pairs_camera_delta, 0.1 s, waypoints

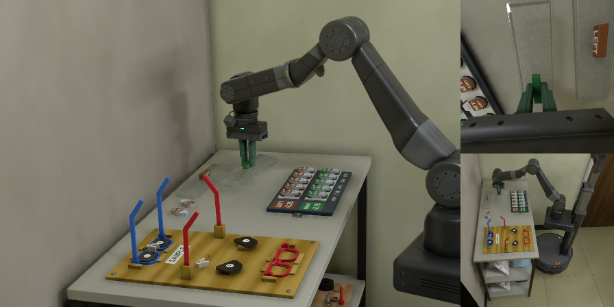R 52 25 2220, 5 96 29, -88 -9 47, 13. Base. Camera 720, -4 -96 -29

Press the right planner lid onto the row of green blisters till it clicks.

position x=+54 y=-9 z=-30 rotation rx=+0.0 ry=+0.3 rz=+0.1 grip=-13 | base forward=+0 left=+0 turn_left=+0.0
